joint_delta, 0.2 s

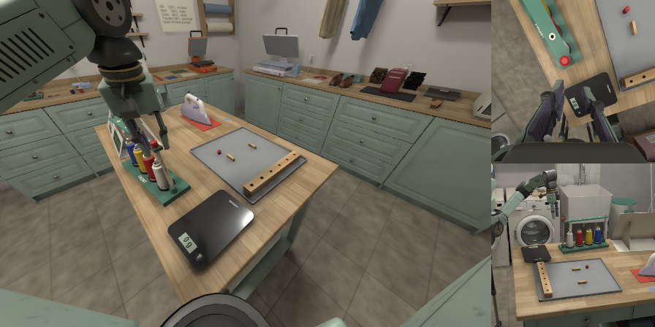R joints -66 119 58 101 57 107 133, 633 31 1136, 11 -1 -99, -4 -100 0, 32. Torso joints 616. Base. Head -24 40. Camera 233 -34 1356, 70 -31 -64, -40 -91 0

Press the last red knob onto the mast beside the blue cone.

R579515546506512480265500 B500500500 E501500
